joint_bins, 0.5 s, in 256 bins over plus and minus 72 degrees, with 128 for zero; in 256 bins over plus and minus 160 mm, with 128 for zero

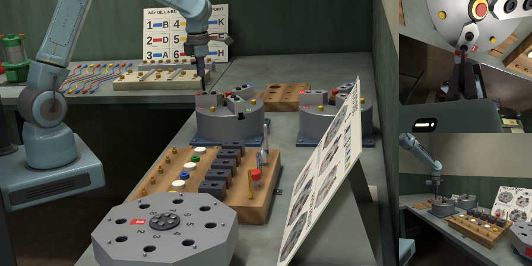R joints -14 25 -36 101 -3 70 137, 525 -104 196, 0 0 -100, -7 -100 0, 7. Torso joints 458. Base. Camera -163 -1643 622, 37 86 -35, 90 -42 -9

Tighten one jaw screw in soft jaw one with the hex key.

147 125 154 126 117 126 34 0 128 128 128 128
